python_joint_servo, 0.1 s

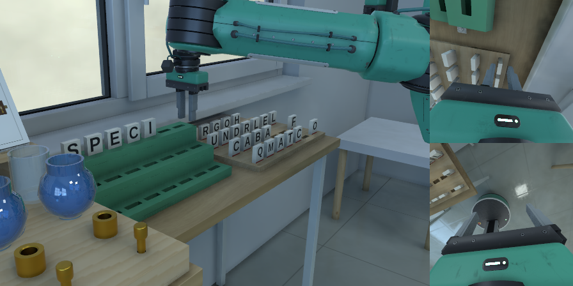R joints 115 53 -89 117 -67 101 -114, 468 -237 265, 0 0 -100, 0 -100 0, 110. L joints 100 51 -107 88 97 -82 -41, 649 349 68, 0 0 -100, 97 23 0, 28. Torso joints 478. Base. Camera -266 1002 369, 73 -60 -32, -63 -78 2
right.servo_j([2.006, 0.933, -1.558, 2.045, -1.171, 1.769, -1.987])
right.gripper.move(0.110)
left.servo_j([1.750, 0.883, -1.860, 1.531, 1.689, -1.424, -0.721])
left.gripper.move(0.028)
torso.move(0.478)
base.move(0.000, 0.000, 0.000)

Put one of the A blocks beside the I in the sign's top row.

right.servo_j([2.006, 0.934, -1.558, 2.047, -1.171, 1.768, -1.987])
left.servo_j([1.719, 0.842, -1.856, 1.505, 1.678, -1.398, -0.703])
